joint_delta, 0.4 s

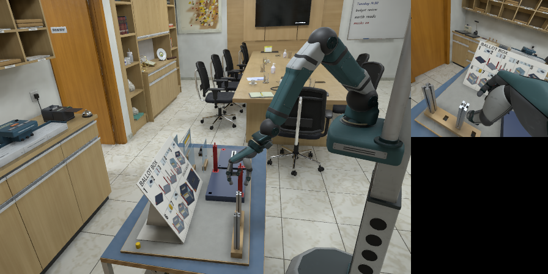R joints -53 39 114 -16 38, 384 489 221, -17 38 -91, 91 41 0, 24, tips 15 20 124, 15 74 125, 6 44 74. Torso joints 817. Base. Camera -14 1274 807, 52 -75 -41, -83 -55 -4

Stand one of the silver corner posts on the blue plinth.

R495522492483506499t499500500i500501500m500500499 B500500500
